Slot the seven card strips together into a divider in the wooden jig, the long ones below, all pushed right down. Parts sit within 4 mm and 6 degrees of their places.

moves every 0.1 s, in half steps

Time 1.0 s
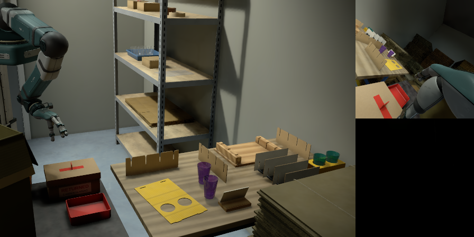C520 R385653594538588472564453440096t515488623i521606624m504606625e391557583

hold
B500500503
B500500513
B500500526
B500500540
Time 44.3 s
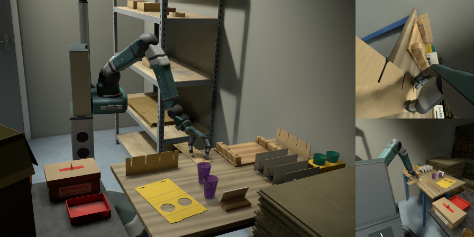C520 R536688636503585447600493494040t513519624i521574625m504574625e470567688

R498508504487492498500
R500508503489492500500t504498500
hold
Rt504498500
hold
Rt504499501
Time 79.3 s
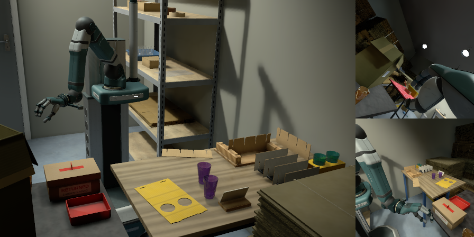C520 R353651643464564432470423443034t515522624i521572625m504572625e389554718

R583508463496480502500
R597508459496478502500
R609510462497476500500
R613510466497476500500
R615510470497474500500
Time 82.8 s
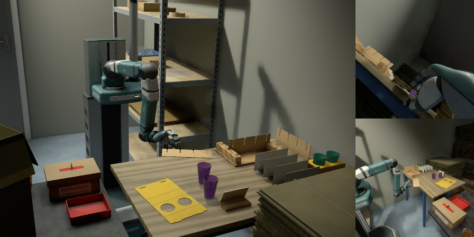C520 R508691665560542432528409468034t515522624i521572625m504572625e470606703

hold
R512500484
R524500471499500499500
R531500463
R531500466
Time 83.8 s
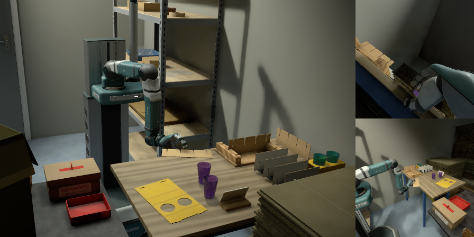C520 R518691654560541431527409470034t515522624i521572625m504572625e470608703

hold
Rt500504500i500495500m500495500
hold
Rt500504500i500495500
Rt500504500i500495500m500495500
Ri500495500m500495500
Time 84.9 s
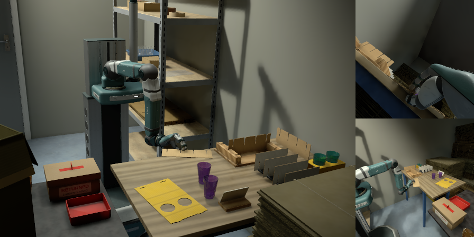C520 R518691654560541431527409470013t515531624i521559626m505559625e470608703

Rt500504500i500495500m500495500
Rt500504500i500494500m500495500
Rt500504500i500495500m500495500
Rt500501500i500497500m500498500
Rt500504499i500497498m500499499
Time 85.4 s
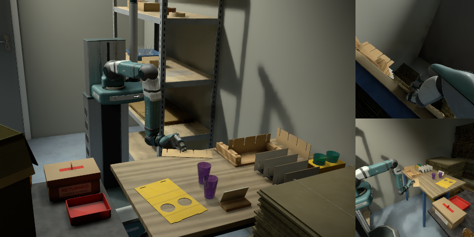C520 R517691654560540431527409470003t515535625i521553626m505553626e470608703

Rt501508497i499495497m500498498
R500496500t501511497i499493497m500497498
R500478500
R500456500m500496498
R500442500i500492497
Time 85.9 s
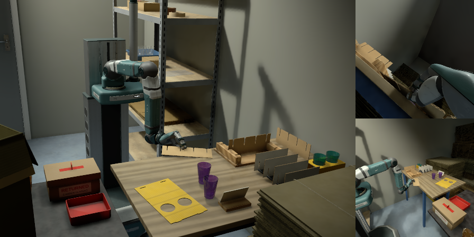C520 R518687654560540431527409470000t515537624i521552626m504552625e469603703

R500438500t500509497i499491497
R501436499
R503438497504500501500
R511440488513500507500
R519446477526500510500
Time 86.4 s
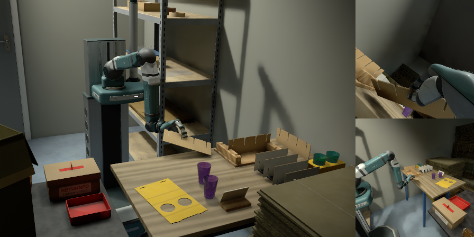C520 R518673654560543432528410468000t515538624i520551626m504552625e466586707

R524454471539500514500
R523464469547500514500
R519468474551502512500
R516472477554506509500
R513472480554508503500
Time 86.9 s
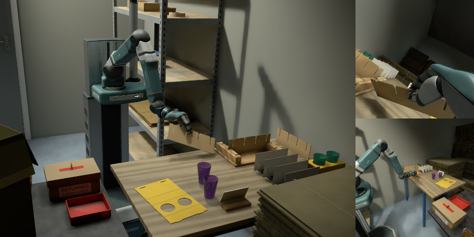C520 R524663647553573457536434434000t515538624i520551626m504552625e457565716

R509474481554512501500
R506474484552516496500
R506476484551518492500
R506478484548522490500
R508480483546524488500
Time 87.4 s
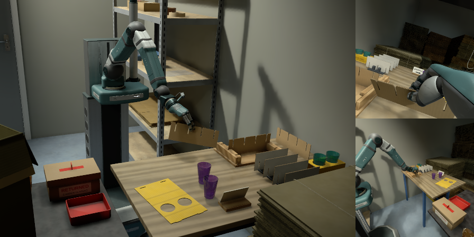C520 R526658644553583483524466409000t515538624i520551626m504552625e452557721

R508482483543526485500
R508484483539526484500
R508488486529522486500
R505492488519516491500
R503496494510508495500
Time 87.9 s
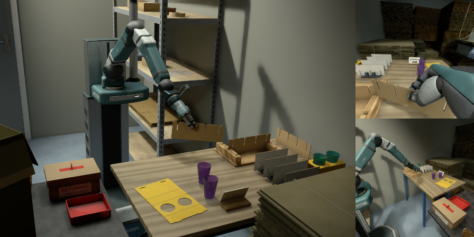C520 R529653641562579499502497400000t515538624i520551626m504552625e451557721

R500498497
R500498500
hold
hold
R527498506499496499500
R556498513497490500500
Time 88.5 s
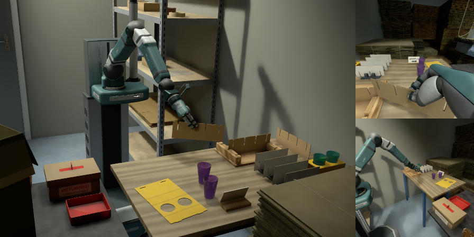C520 R531653641563578500500499400000t515538624i520551626m504552625e452557721

R582500524494484503500
R595498530493480502500
R602498534492480500500
R603498538492480500500
R602498542493480502500
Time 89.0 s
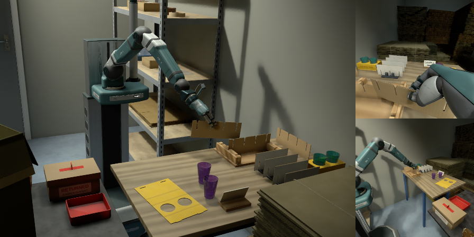C520 R554652648561579505517494402000t515538624i520551626m504552625e462564722

R601496547494480500500
R598498550493480499500
R596500553493482499500
R591504554493482499500
R584510553493484499500
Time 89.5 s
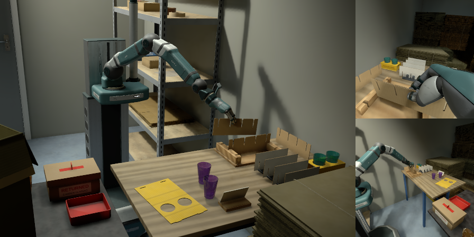C520 R579652661559580511533488407000t515538624i520551626m504552625e473573725

R560520539496488499500
R533526523499494499500
R513518509499498499500
R504508504
hold
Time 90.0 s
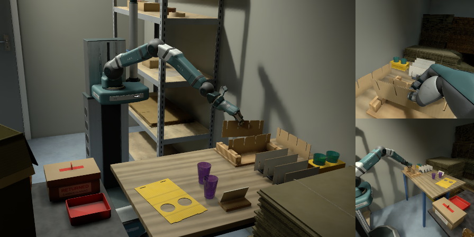C520 R588657667559580513539486409000t515538624i520551626m504552625e478579726

hold
hold
R491480492499498510500
R481466482499494521500
R466472472497488536500
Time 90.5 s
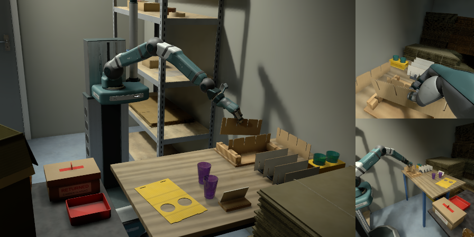C520 R586654665553584513541488410000t515538624i520551626m504552625e477577726

R456498468496482545500
R465522473497484536500
R481534485498490517500m500497499
R494526497499496507500
hold
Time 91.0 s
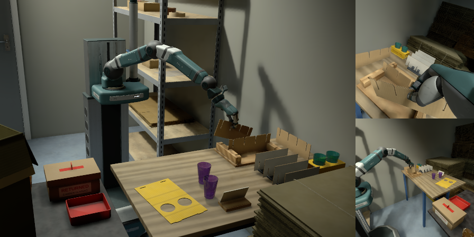C520 R579658660530594515552497415000t515538624i520551626m504552625e477581723

R499502499500500500500
hold
R500500500
R500500500
R504506496497496503500t501507498m500498499
R507514490495490509500t501506498i500493497
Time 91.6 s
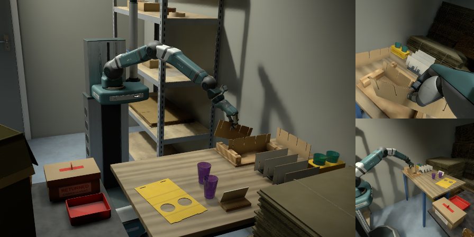C520 R578658660530594515552497415000t515538624i520551626m504552625e477582722

R511514483489482515500
R512510478487476518500t501505498i500494497
R512506478485476516500i500495498
R509506484488480513500
R505504491t501506499
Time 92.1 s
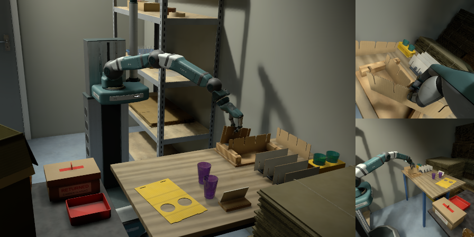C520 R581662655514599509568497427000t515537624i521551625m504553625e480593719

R503496497497496503500
R501468499
R500444503503504497500
R503446514511520485500
R508470527522536474500
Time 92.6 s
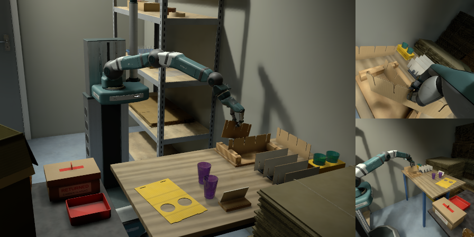C520 R581655655515598509567497426000t515537624i521551625m504553625e480590720

R514496535525542464500
R517512535525540461500
R515516531521532465500
R514514521514522473500
R507508510508512486500
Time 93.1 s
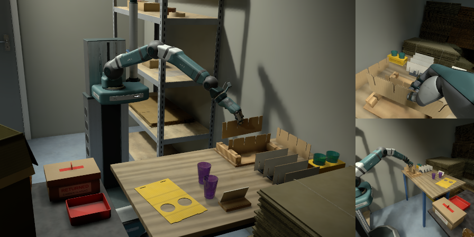C520 R587654664549585518538498408000t515537624i521551625m504553625e478581725

R502504504
R499500501500500500500
hold
R500500500
R501502499
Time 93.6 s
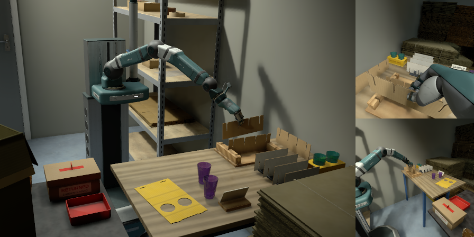C520 R587655664552584518537498407000t515537624i521551625m504553625e478581725

R500516494504502504500
R497528492507502507500
R498524493505502507500
R500512497
R500502500500500500500
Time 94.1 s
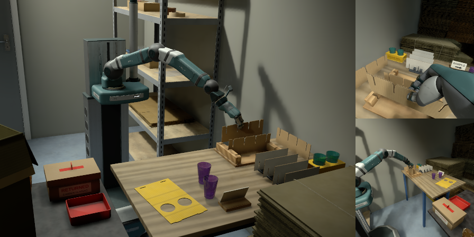C520 R587659663549585521536503407000t515537624i521551625m504553625e479584723

hold
hold
R501502501
R504506501
R503512500
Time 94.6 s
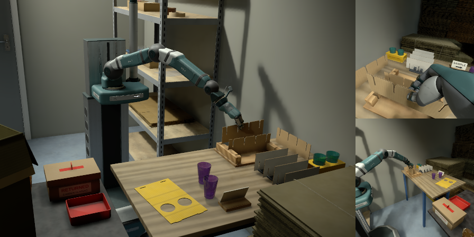C520 R587660663549585521536502407000t515537624i521551625m504553625e480585723

R500518500
R496516499
R491512498
R493512496
R496518499
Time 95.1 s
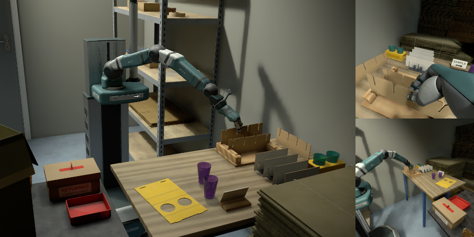C520 R586664663549585521535502407000t515537624i521551625m504553625e480586723

R500528500
R502532504
R503528506
R503522506
R503512503
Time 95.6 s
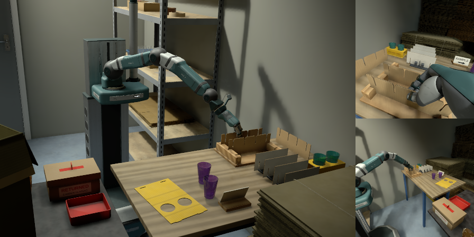C520 R587671664549585521536502407000t515537624i521551625m504552625e481590722

R501506501
R500504500
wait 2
Rt501503499i500498499m500499500
Rt499500500i499500500m500499500
Rt500498500i500502500m500502500
Rt500496500i500504500m500504500
Rt500494500i501513501m500510500
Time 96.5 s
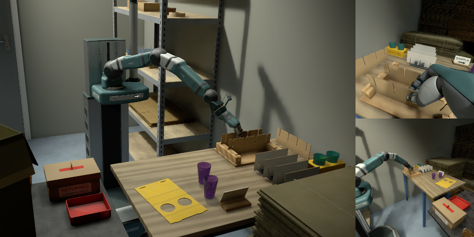C520 R587671664549585521536502407002t515535625i521552625m504553625e481591722

Ri500509500m500508500
Rt500499500m500505500
hold
R500486500t500499500i500503500m500503500
R500464500
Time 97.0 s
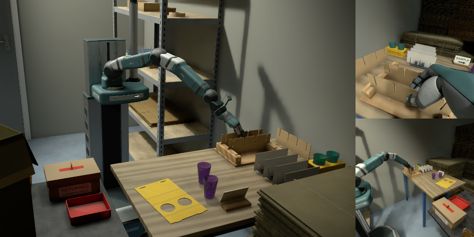C520 R587671664549585521536502407015t515532624i521562625m504562625e481590722

R500440500
R500424500
R500428500
R500444500
R500466500
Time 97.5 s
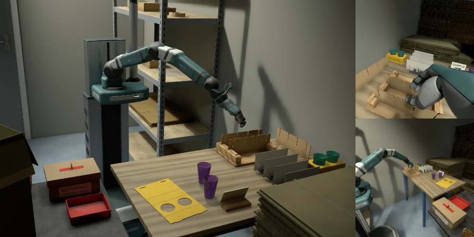C520 R587655664549585521536502407019t515530624i521564625m504564625e479582724

R500484500
hold
hold
hold
B502500500
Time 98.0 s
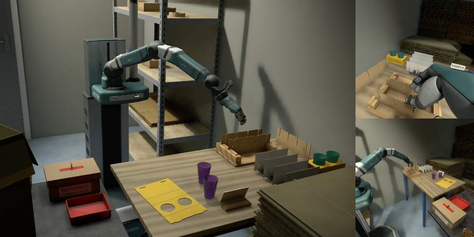C520 R587653664549585521536502407019t515530624i521564625m504564625e478581724

B508500501
B518500502
B529500504
B539500505
B548500507
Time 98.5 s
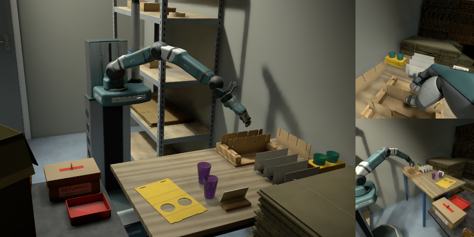C520 R593653656549585521536502407019t515530624i521564625m504564625e484581716

B557500508
B563501509
B567501509
B570501508
B572500507
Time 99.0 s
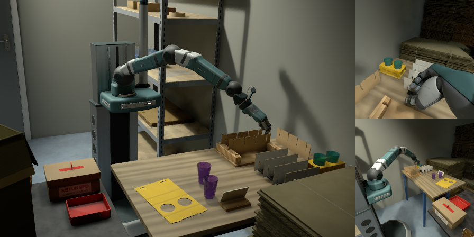C520 R613653634548585523539502408019t515530624i521564625m504564625e502581690

B571501508
B568501509
B564501509
B558500506
B551500506
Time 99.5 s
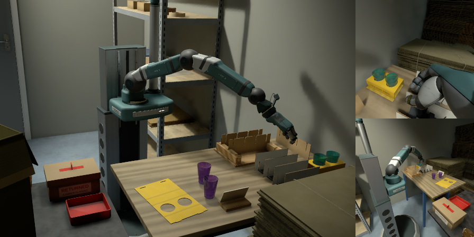C520 R634653610547585524542503409019t515530624i521564625m504564625e521581663

B542500505
B532500505
B521500503
B510500502
hold
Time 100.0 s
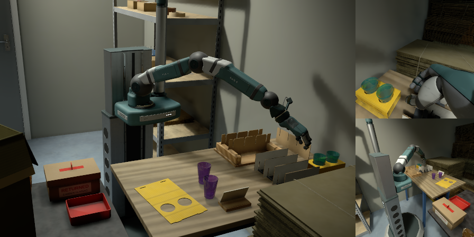C520 R644653599547585525543503410019t515530624i521564625m504564625e530582651

hold
hold
hold
hold
hold
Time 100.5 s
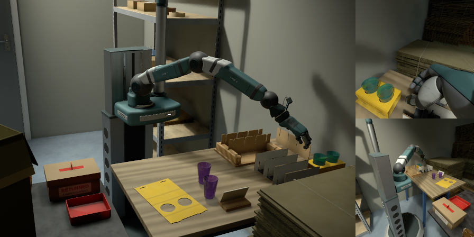C520 R643653600547585525543502410019t515530624i521564625m504564625e530581652

R502500528494488508500t500497500i500502500m500502500
R505502558489474518500
R507504584483460526500
R506506592479452527500
R506506595476448527500
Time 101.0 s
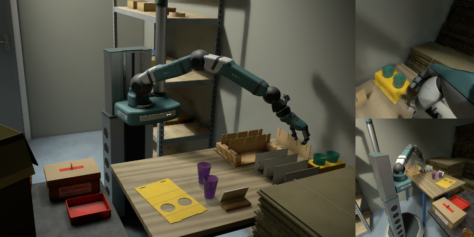C520 R643654614527593524564501423024t514527625i521566625m504566625e531580657

R506504595475446523500
R508504591472444520500
R509504587472444517500
R512504584473444514500
R514506583471444510500
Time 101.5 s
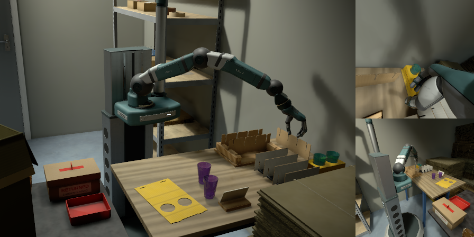C520 R644656636501600506593501462024t514527625i521566625m504566625e534579666

R517506580469444507500
R518506579469444504500
R522508580469446502500
R526508582469446499500
R529512582468448494500
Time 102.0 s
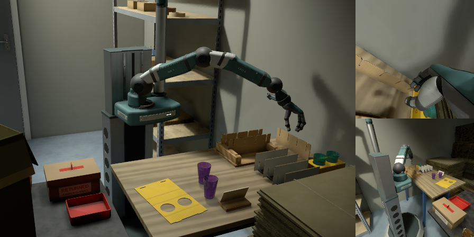C520 R650658655502598478599500511024t514527625i521566625m504566625e537580675

R528518578469450493500
R522528559478464493500
R514532536487480495500
R505522517494492497500
R500510506
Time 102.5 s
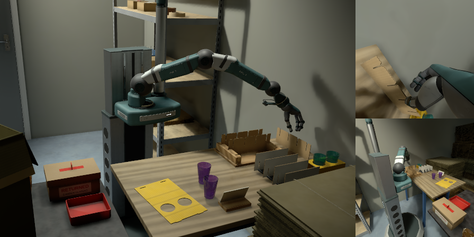C520 R655663667515592463593500538024t514527625i521566625m504566625e539583680

R499502501
hold
hold
R501522501500500500500
R503544503
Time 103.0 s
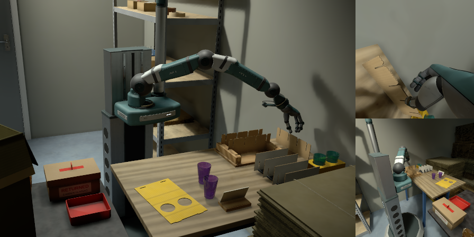C520 R655667668515592463593500538024t514527625i521566625m504566625e540584680

R503554503
R500546500
R500526500
hold
R500500500
Rt501506500i500495500m500495500
